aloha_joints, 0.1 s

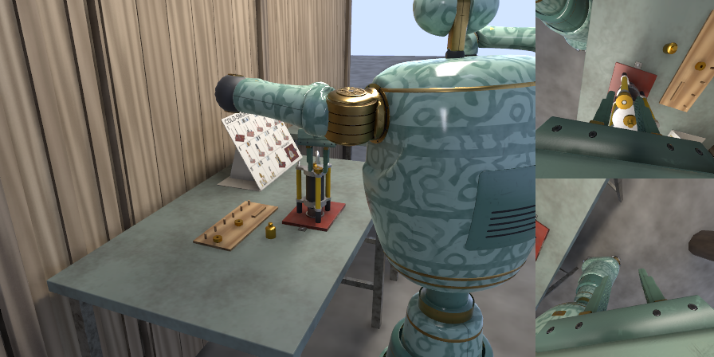R joints 132 64 -113 111 -110 114 -3, 421 -327 333, -1 0 -100, 17 -99 0, 48. L joints 103 41 -104 115 119 -95 65, 419 159 192, 0 0 -100, 61 79 0, 35. Torso joints 353. Base. Camera -775 661 654, 90 -26 -36, -29 -96 -4
[1.792, 0.708, -1.815, 2.014, 2.073, -1.654, 1.133, 0.32, 2.297, 1.111, -1.977, 1.938, -1.923, 1.992, -0.044, 0.44, 0.353, 0.000, 0.000, 0.000]

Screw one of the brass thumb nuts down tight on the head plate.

[1.826, 0.699, -1.858, 2.009, 2.075, -1.614, 1.567, 0.32, 2.294, 1.111, -1.977, 1.938, -1.923, 1.988, -0.043, 0.44, 0.354, 0.000, 0.000, 0.000]
